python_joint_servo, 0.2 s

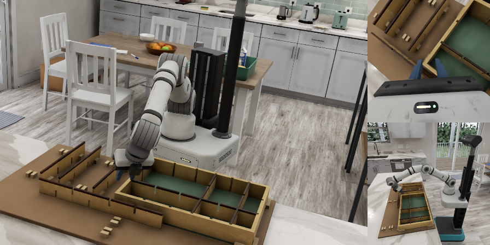R joints -22 51 60 -19 95 -27, 646 156 134, -27 -45 -85, -79 60 -7, 34. Torso joints 539. Base. Camera 1666 880 835, -82 -44 -38, -50 86 11
arm.servo_j([-0.378, 0.889, 1.039, -0.328, 1.659, -0.476])
arm.gripper.move(0.034)
torso.move(0.539)
base.move(0.000, 0.000, 0.000)

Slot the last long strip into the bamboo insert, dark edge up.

arm.servo_j([-0.381, 0.880, 1.067, -0.415, 1.610, -0.611])
